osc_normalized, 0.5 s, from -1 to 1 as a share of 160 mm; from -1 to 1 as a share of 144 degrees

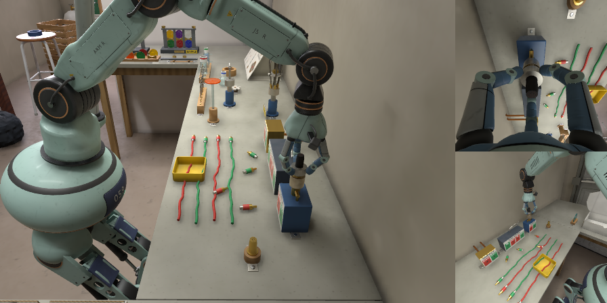R 563 -71 176, 0 0 -100, -91 41 0, 35, tips 0 -24 145, 23 11 146, -23 14 146. Camera 459 -748 618, -9 85 -52, 99 11 0

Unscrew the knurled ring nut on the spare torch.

[-0.005, -0.001, 0.001, 0.000, 0.000, -0.349, 0.31, 0.000, -0.055, 0.009, 0.039, 0.030, 0.010, -0.031, 0.018, 0.010]
